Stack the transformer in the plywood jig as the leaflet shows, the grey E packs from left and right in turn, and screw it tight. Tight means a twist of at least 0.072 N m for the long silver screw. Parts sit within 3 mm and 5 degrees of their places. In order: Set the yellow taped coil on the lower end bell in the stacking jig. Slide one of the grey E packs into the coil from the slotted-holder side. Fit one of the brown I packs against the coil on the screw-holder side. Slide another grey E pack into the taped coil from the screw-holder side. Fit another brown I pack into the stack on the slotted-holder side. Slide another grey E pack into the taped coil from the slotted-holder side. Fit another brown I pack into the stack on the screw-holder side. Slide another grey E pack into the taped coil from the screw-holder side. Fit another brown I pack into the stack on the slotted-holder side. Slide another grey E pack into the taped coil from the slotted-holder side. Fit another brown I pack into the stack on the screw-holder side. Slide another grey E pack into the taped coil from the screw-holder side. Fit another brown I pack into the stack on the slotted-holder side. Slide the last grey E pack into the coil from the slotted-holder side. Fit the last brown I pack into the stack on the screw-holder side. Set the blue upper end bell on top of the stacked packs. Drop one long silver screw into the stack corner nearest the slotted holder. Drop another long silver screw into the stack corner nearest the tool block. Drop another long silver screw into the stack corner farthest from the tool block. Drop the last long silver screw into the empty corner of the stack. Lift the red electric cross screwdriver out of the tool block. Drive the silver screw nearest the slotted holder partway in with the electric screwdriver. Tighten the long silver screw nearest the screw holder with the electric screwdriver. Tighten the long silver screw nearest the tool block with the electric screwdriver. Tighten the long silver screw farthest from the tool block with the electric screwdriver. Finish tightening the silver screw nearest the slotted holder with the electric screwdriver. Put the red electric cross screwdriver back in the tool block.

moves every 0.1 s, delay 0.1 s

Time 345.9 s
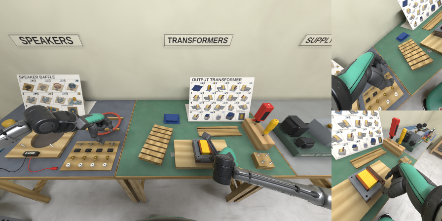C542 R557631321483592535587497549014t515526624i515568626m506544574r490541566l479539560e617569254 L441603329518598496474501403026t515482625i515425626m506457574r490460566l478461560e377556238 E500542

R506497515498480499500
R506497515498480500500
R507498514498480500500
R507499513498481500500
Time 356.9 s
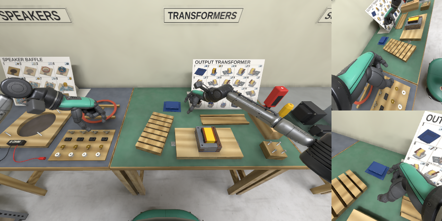C545 R531614376453588497495500600052t515501624i515592625m506544574r490541566l479539560e599568280 L436589325512598488429500429026t515482625i515425626m506457574r490460566l478461560e386573243 E500542

R500518500e498532498 L500518499e496517501
R500512500e499531499 L500512499e495515502
Re497522498 Le496507502
hold
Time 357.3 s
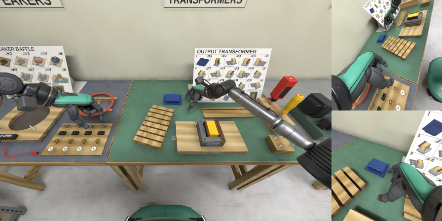C547 R531611373453588497495500600052t515501624i515592625m506544574r490541566l479539560e598571276 L436586322512598487429500429026t515482625i515425626m506457574r490460566l478461560e385570240 E500542

R500497500
hold
hold
R495502506
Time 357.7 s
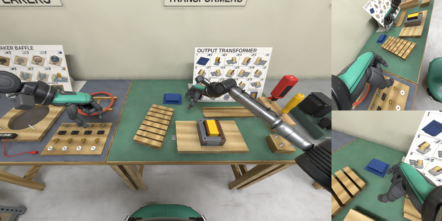C547 R531611373453588498495500600052t515501624i515592625m506544574r490541566l479539560e598572277 L436586322512599488429500429026t515482625i515425626m506457574r490460566l478461560e384570241 E500542

R489504513500502499500
R480505525501503498500
R472507536501505497500
R468507541501505497500
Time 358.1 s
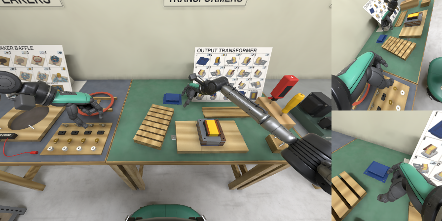C547 R523613384455589500499499600052t515501624i515592625m506544574r490541566l479539560e586571285 L436586322512599488429500429026t515482625i515425626m506457574r490460566l478461560e384570241 E500542

R469507540501505497500
R476506530501504497500
R485503518501503498500
R494501508
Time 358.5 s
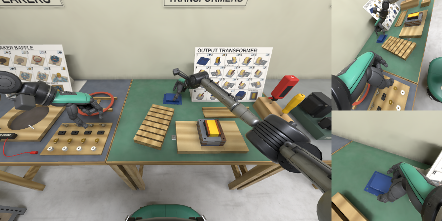C547 R513615397458591502504499600052t515501624i515592625m506544574r490541566l479539560e569567294 L436586322512598488429500429026t515482625i515425626m506457574r490460566l478461560e385570240 E500542

hold
hold
hold
hold
hold
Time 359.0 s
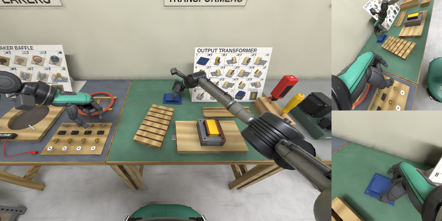C547 R513615397458591503504498600052t515501624i515592625m506544574r490541566l479539560e568567294 L436586322512598488429500429026t515482625i515425626m506457574r490460566l478461560e385570240 E500542

R500500500
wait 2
R500502500
R500506501500501500500
R500511501
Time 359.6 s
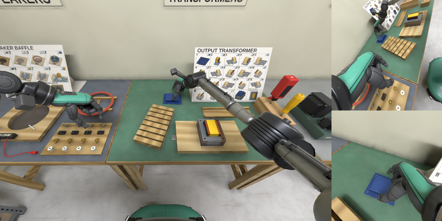C547 R513617398458591504505498600052t515501624i515592625m506544574r490541566l479539560e567567294 L436586322512598488429500429026t515482625i515425626m506457574r490460566l478461560e385570240 E500542

R500515501
R500515500499501499500
R501513500
R500509500500500500500
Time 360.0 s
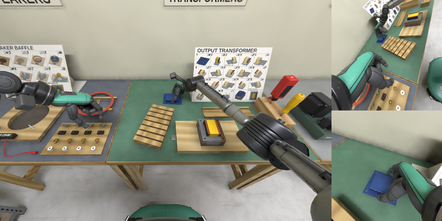C547 R513623398459591503506499600052t515501624i515592625m506544574r490541566l479539560e564567294 L436586322512598488429500429026t515482625i515425626m506457574r490460566l478461560e385570240 E500542

R500505500
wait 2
Rt500503500i500497500
Rt500505500i500495500
Rt500505500i500495500
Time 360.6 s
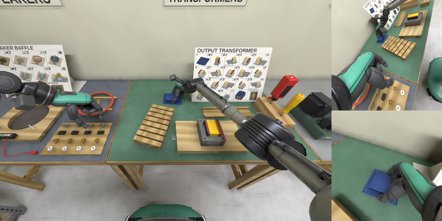C547 R513624398459591503506499600048t515503624i515589625m506544574r490541566l479539560e563568294 L436586322512598488429500429026t515482625i515425626m506457574r490460566l478461560e385570240 E500542

Rt500505500i500495500
Rt500505500i500495500
Ri500495500
Rt500499500i500495500
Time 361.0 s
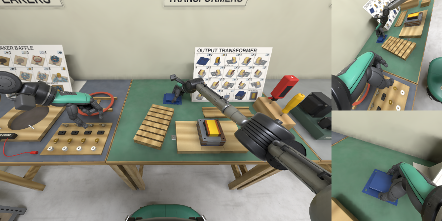C547 R513624398459591503506499600041t515507624i515583625m506544574r490541566l479539560e563568294 L436586322512598488429500429026t515482625i515425626m506457574r490460566l478461560e385570240 E500542

Rt500502500i500498500
Rt501508500i501493500m500500498r500500498l500501499
Rt501515499i501488499m500500497r500500497l501500497
Rt501516499i501486499m500500497l501500497
R500500500t501516499i501485498m500500497r500500497l501501497
Rm500500497r500500497l501500497
Rm500500497r500500497l500500498
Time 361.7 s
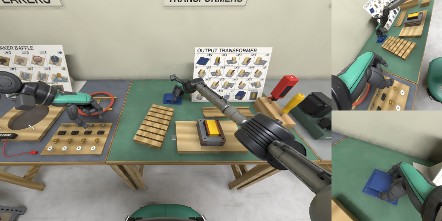C547 R513624398459591503506499600039t515509624i515582625m506544570r490541563l479540556e563568294 L436586322512598488429500429026t515482625i515425626m506457574r490460566l478461560e385570240 E500542

Rm500500497r500500497l500500498
hold
R500496500t500516499m500500497r500501497l500501498
R500492499
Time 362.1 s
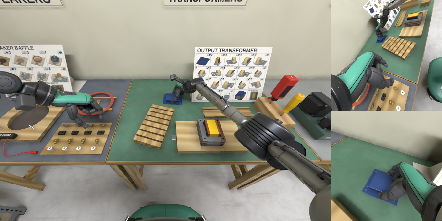C547 R513624398459591503506499600039t515508624i515582625m506544566r490541559l479540553e563568294 L436586322512598488429500429026t515482625i515425626m506457574r490460566l478461560e385570240 E500542

R500482497501498500500m500500497r500501498l500501498
R501474492501496500500
R502466485501492499500t502516499m500501498r499501498l500501499
R504463478501487499500e531496495
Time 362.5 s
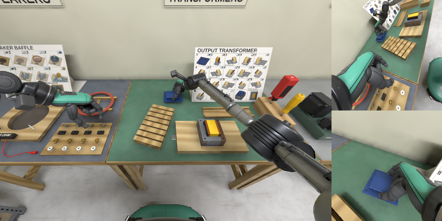C547 R513614394459591502500498600039t514508624i515582625m506544563r490542557l478541551e571568293 L436586322512598488429500429026t515482625i515425626m506457574r490460566l478461560e385570240 E500542

R506463472500483499500
R508465469499481499500
R510469470499480499500
R511473472498479499500
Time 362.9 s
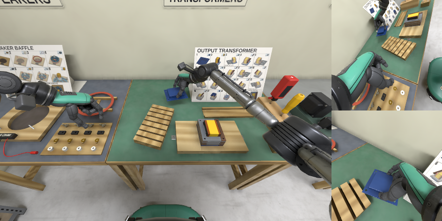C547 R517600382462592492474498597040t515508624i515582625m506545563r490542556l478542551e583566290 L436586322512598488429500429026t515482625i515425626m506457574r490460566l478461560e385570240 E500542

R513477473497479499500
R514479473497479500500
R516483474496479500500
R517486475496479501500
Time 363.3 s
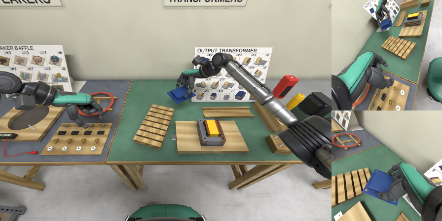C547 R523592370469592478447502585040t515508624i515582625m506545563r490542556l478542551e590563288 L436586322512598488429500429026t515482625i515425626m506457574r490460566l478461560e385570240 E500542

R517488475497479501500
R517491475497480501500
R518494474497480501500
R519497474498480501500
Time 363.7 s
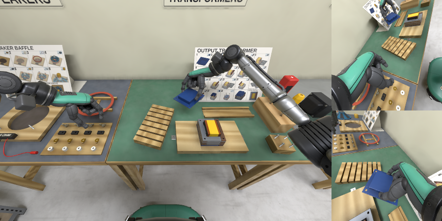C547 R531588359476591466425505566040t515508624i515582625m506545563r490542556l478542551e594562286 L436586322512598488429500429026t515482625i515425626m506457574r490460566l478461560e385570240 E500542

R519500474498479502500
R520503474498479502500
R520506473499480502500e510500493
R519509472500480502500e511501491
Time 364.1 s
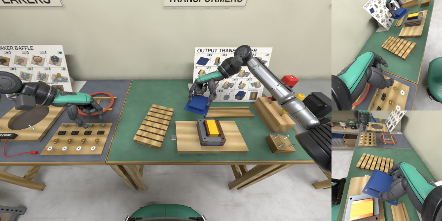C547 R539590347486590459409504541040t515508624i515582625m506545563r490542556l478542551e597562283 L436586322512598488429500429026t515482625i515425626m506457574r490460566l478461560e385570240 E500542

R519514471500480502500e510504490
R519517471501480502500
R517519473501482502500
R515517477501485501500
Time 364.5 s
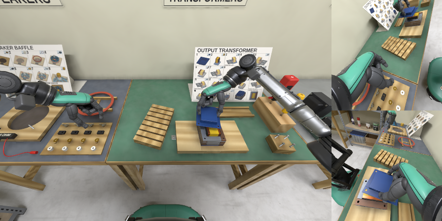C547 R547597335495590458401501513040t515508624i515582625m506545563r490542556l478542551e602564278 L436586322512598488429500429026t515482625i515425626m506457574r490460566l478461560e384570240 E500542

R510513483501489500500
R506508489501493500500
R503503495
R501500499499499500500
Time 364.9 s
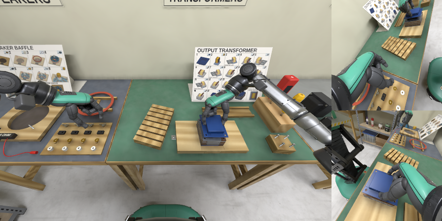C547 R551601330500591459400501502040t515508624i515582625m506545563r490542556l478542551e604565275 L436586322512598488429500429026t515482625i515425626m506457574r490460566l478461560e384570240 E500542

R500499500
hold
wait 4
R500500500
hold
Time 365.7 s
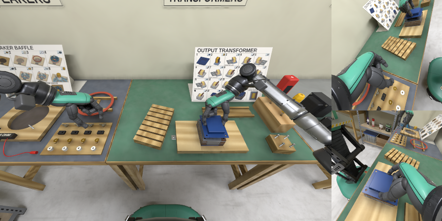C547 R551601330500591458400501501040t515508624i515582625m506545563r490542556l478542551e603565276 L436586322512598488429500429026t515482625i515425626m506457574r490460566l478461560e384570240 E500542

R500501501500500501500
R499501501
R499502500499499500500
R500502500
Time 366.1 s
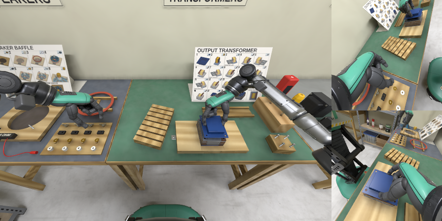C547 R551602330500591458400500501040t515508624i515582625m506545563r490542556l478542551e603566276 L436586322512598488429500429026t515482625i515425626m506457574r490460566l478461560e384570240 E500542

R500503500500500500500
R500504500
R500504499
R500504500
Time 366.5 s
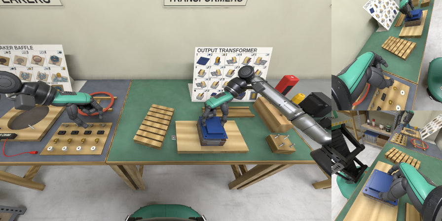C547 R551604330500590457400500501040t515508624i515582625m506545563r490542556l478542551e603566276 L436586322512598488429500429026t515482625i515425626m506457574r490460566l478461560e384570240 E500542

R500505500
R500505500
R500503500
R500502500
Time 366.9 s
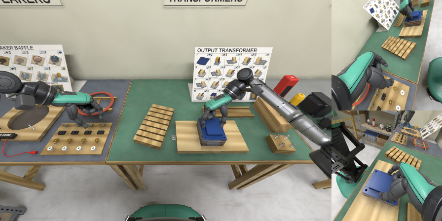C547 R551606330500590457400500501040t515508624i515582625m506545563r490542556l478542551e602567276 L436586322512598488429500429026t515482625i515425626m506457574r490460566l478461560e384570240 E500542

hold
R500500500
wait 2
Rt501513499i501489499r500501500
Rt501510500i501491500
Rt501509500i501493500
Rt501507500m500500501
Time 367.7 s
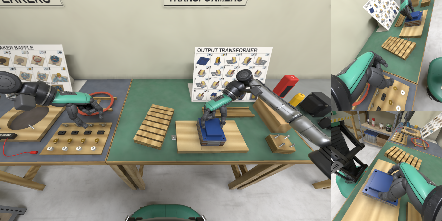C547 R551607330500590457400500501040t515508624i515582626m506545563r490543556l478542551e602567276 L436586322512598488429500429026t515482625i515425626m506457574r490460566l478461560e384570240 E500542

Ri500494500m500500502r500500501l501500501
Rt500506500m500499503r500499502l501499502
Rt500505500r500499502
Ri500494500m500499502r500499502l500499502
Ri501495500m500500502
Rr500500502l500500502
Rm500500502
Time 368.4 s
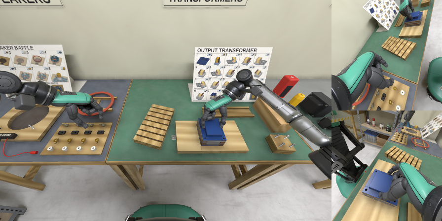C547 R551607330500590457400500501040t515508624i515583626m506544567r490542560l478540554e602567276 L436586322512598488429500429026t515482625i515425626m506457574r490460566l478461560e385570240 E500542

Rt500505500l501500501
hold
R500500499t500504500i500496500
Rt500501500i500499500
R500500500t500499500i500501500l499500500
Rt500499500i500501500
Rt500498500i500502500
Rt500498500i500503500
Rt500495500i500506500
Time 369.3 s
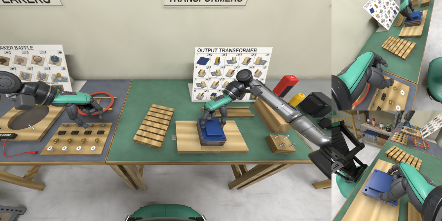C547 R551607330500590457400500501044t515506624i515585626m506544568r490542561l478540555e602567276 L436586322512598488429500429026t515482625i515425626m506457574r490460566l478461560e385570240 E500542

Rt500492500i500507500m500500503r500500502l501499502
Ri500506500m500500504l501499503
Rt500498500m500500504l501499503
Rm500500503r500500502
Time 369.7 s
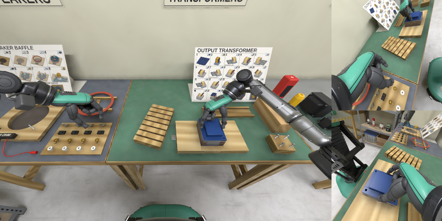C547 R551607330500590457400500501054t515499625i515593626m506544573r490542563l478539558e602567276 L436586322512598488429500429026t515482625i515425626m506457574r490460566l478461560e385570240 E500542

Rr500500502l501500502
hold
Rr500499501
R500498500r500499501
R500493500
R500488500r500499501
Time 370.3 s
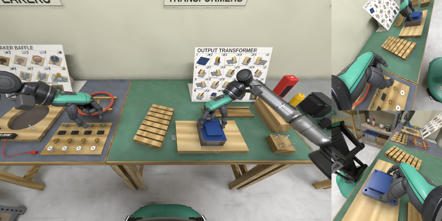C547 R551606330500590457400500501054t515500625i515593626m506544574r490541565l479539560e602567276 L436586322512598488429500429026t515482625i515425626m506457574r490460566l478461560e384570240 E500542

R500482500
R500478499
R500480499
R500485500
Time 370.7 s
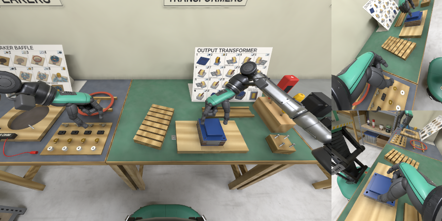C547 R551598330500591458400500501054t515500625i515593626m506544574r490540566l479539560e603565277 L436586322512598488429500429026t515482625i515425626m506457574r490460566l478461560e385570240 E500542

R500492500
R500497500
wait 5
Ri500501500m500500501
Rt500498500i502504500m499501509
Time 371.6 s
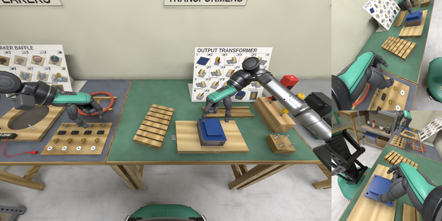C547 R551596330500590457400500501054t515500625i515593626m506544574r490540566l479539560e603564277 L436586322512598488429500429026t515482625i515425626m506457574r490460566l478461560e385570240 E500542

Rt500494500i505508500m499507530
Rt501490499i506509499m499534546
Rt501491498i506508498m501554539
Ri502504499m501549520
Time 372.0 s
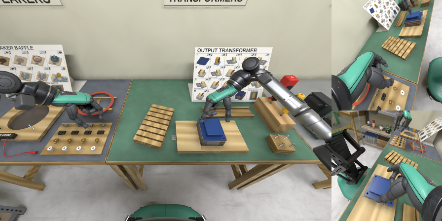C547 R551596330500590457400500501075t515492624i521602625m506562615r490540566l479539560e603564277 L436586322512598488429500429026t515482625i515425626m506457574r490460566l478461560e385570240 E500542

Rt500497499i502504499m501532504
Rm500514500
hold
hold
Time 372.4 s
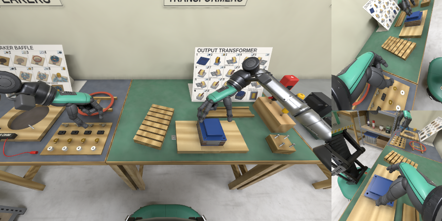C547 R551596330500590457400500501096t515487623i523606624m506605626r490540566l479539560e603564277 L436586322512598488429500429026t515482625i515425626m506457574r490460566l478461560e385570240 E500542

hold
R504496499501501500500t500511501i500495501m500496499
R510492497502502500500t500516501i500490501m500490499
R519486494503503499500t500516501i500486501m500489500
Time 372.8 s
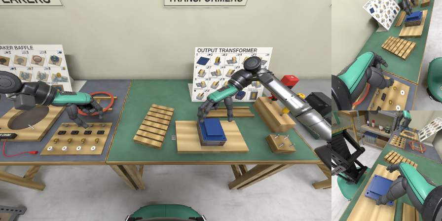C547 R553594329499591459400500502088t515497624i523600625m506601625r490540566l479539560e605564275 L436586322512598488429500429026t515482625i515425626m506457574r490460566l478461560e385570240 E500542

R528481492504505499500t500514500i501488500m500487500e522486483
R538479491505507498500t500513500i501489500m500487500
R546481490506508498500t500512500i500489500m500488500
R549489489506508498500t500511500i500489500m500488500
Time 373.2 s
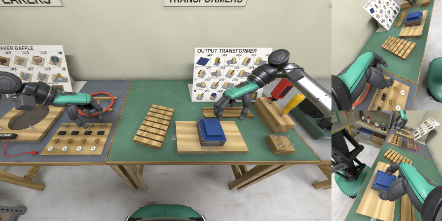C547 R568587326498594466401502512056t515514624i524584626m506585625r490540566l479539560e616557266 L436586322512598488429500429026t515482625i515425626m506457574r490460566l478461560e385571240 E500542

R551496490506508498500t500510500i500488500m500488500
R551504491506508498500t500509500i500488500m500488500
R551509491506508498500t500508500i500487500m500488500
R550514490506508498500t500502500i500498500m500495500
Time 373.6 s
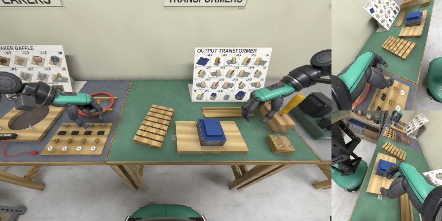C547 R590588323497597475403504524030t515525624i524569626m506570625r490540566l479539560e625549251 L436586322512598488429500429026t515482625i515425626m506457574r490460566l478461560e385571240 E500542

R549517490507508498500t500502499i500498499r500500499l500500499
R547520489507508498500t500499500i500496500m500498500r500501500l499500500
R546522488507508498500t500502500m500495500r500500501l500500501
R546522488508508497500t500502501r500500501l500500501
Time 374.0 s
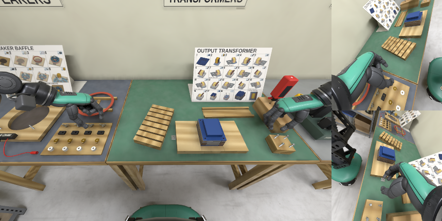C547 R611596318498599485407503536024t515526624i524565626m506566625r490540566l478539560e629534239 L436586322512598488429500429026t515482625i515425626m506457574r490460566l478461560e385571240 E500542

R545521487508509497500t500504501l501500500e500464485
R541519487508509498500t500501500i500499500
R535516488507507498500t500503499i500498499m500498499r500500498l500500498
R524511491505505498500t500501500i500500499m501500500r500500499l500500499
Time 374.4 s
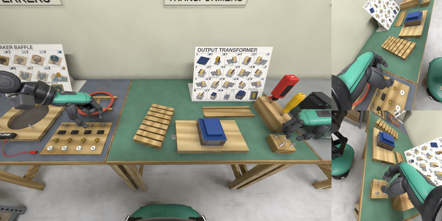C547 R629604313500600497412502547018t515529624i524563625m506563625r490540566l479539559e629522233 L436586322512598488429500429026t515482625i515425626m506457574r490460566l478461560e384570240 E500542

R514507494503503499500i500501500m500501500
R506503497r500500501l500500501
hold
hold
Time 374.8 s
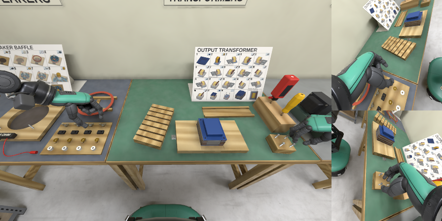C547 R632606311501600499413502550019t515530625i524564625m506564625r490540566l478539560e629521233 L436586322512598488429500429026t515482625i515425626m506457574r490460566l478461560e384570240 E500542

hold
R500500500
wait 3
R500502500
R500505500
R500508500
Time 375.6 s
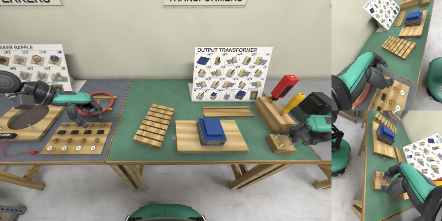C547 R633607311501600499413502550019t515530625i524564625m506564625r490540566l478539560e629522233 L436586322512598488429500429026t515482625i515425626m506457574r490460566l478461560e384570240 E500542

R500511500501501500500
R500511500
R500509500500500500500
R500506500
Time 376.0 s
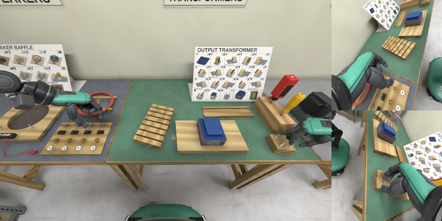C547 R633611311501600500413501550019t515530625i524564625m506564625r490540566l478539560e630524234 L436586322512598488429500429026t515482625i515425626m506457574r490460566l478461560e384570240 E500542

R500503500
hold
hold
Rt500504500i500497500m500498500
Rt500506500i500495500m500496500
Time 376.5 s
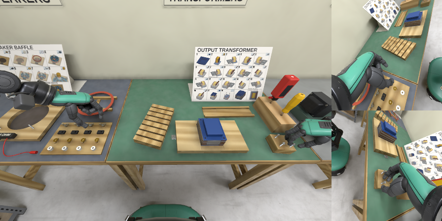C547 R633612311501600500413501550018t515531625i524563626m506563625r490540566l478539560e630525234 L436586322512598488429500429026t515482625i515425626m506457574r490460566l478461560e384570240 E500542

Rt500506500i500494500m500496500
Rt499506500i500494500m500495500
Rt499505500i500494500m500496500
Rt500505500i500494500m500495500
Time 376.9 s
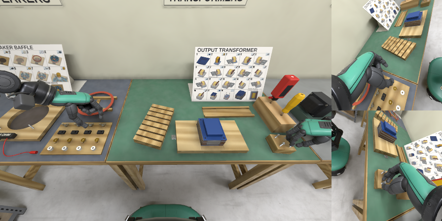C547 R633612311501600500413501550004t515538625i524556626m506558625r490540566l478539560e630525234 L436586322512598488429500429026t515482625i515425626m506457574r490460566l478461560e384570240 E500542

Rt500505499i500495499m500495500
Rt500503499i499498499m501500500
Rt500505498i499499499m500500499r500500499l501500499
Rr500500498l501500498
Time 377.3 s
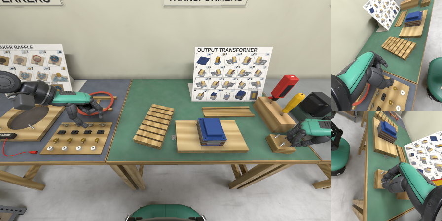C547 R633612311501600500413501550000t515540625i524553625m506557626r490540566l479539560e630525234 L436586322512598488429500429026t515482625i515425626m506457574r490460566l478461560e384570240 E500542

Rt501504499
Rr500501498
R500498500
R500496500
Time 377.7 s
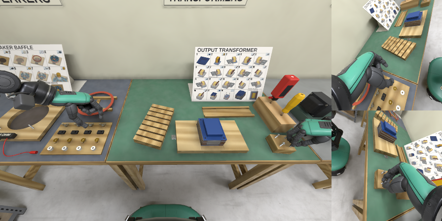C547 R633612311501600500413501550000t515540624i524554626m506557625r490541564l479539558e630525234 L436586322512598488429500429026t515482625i515425626m506457574r490460566l478461560e384570240 E500542

R500493500
R500489500
R500485500
R500483500
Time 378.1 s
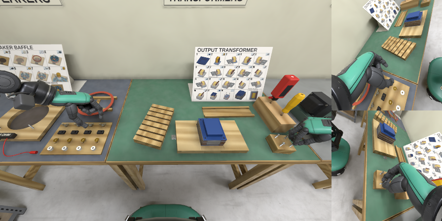C547 R633608311501600500413501550000t515540624i524554626m506557625r490541563l479539558e629522233 L436586322512598488429500429026t515482625i515425626m506457574r490460566l478461560e384570240 E500542

R500483500
R500483500
R500486500
R500490500
